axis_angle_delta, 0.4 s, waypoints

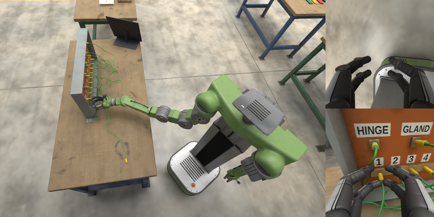R 540 -809 946, 79 -60 -16, -60 -80 -1, 22, tips 18 -19 147, 18 19 146, -18 14 144, -18 -3 140. L -147 274 411, -27 11 -96, 96 1 -27, 40, tips 18 28 147, 18 -28 147, -18 -28 147, -18 28 147. Base. Camera 621 -2 2112, -36 -34 -87, -78 62 8

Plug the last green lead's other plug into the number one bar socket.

right position: 1.0 -0.6 0.1; rotation: 0.82 -0.31 0.47 0.1; thumb: 0.0 -0.1 0.0; index: 0.0 0.1 0.0; middle: 0.0 -1.2 -0.5; ring: 0.0 1.2 -0.7
left position: 0.0 0.0 0.0; rotation: -0.20 -0.77 0.61 0.2; gripper: 4.0; thumb: 0.0 0.0 0.0; index: 0.0 0.0 0.0; middle: 0.0 0.0 0.0; ring: 0.0 0.0 0.0
base: 0.0 0.0 0.0
